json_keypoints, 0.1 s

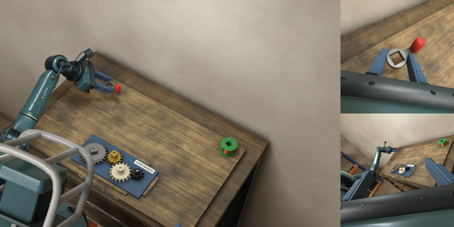R 352 -213 344, 43 89 -17, 80 -46 -40, 110. L 577 494 82, 70 -39 -60, -48 -88 0, 41. Base. Camera -156 -598 1589, 43 45 -78, 77 -64 6
{"right": {"points": [300.7, -319.2, 364.2, 300.1, -182.8, 369.4, 403.5, -242.4, 317.8]}, "left": {"points": [493.5, 540.3, 154.0, 562.7, 467.2, 81.8, 592.2, 520.6, 81.8]}, "base": [0.0, 0.0, 0.000]}

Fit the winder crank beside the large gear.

{"right": {"points": [300.3, -319.3, 364.2, 299.8, -182.9, 369.4, 403.2, -242.5, 317.9]}, "left": {"points": [464.9, 516.8, 168.4, 529.8, 441.2, 96.7, 558.6, 483.3, 96.6]}, "base": [0.1, 0.0, 0.000]}
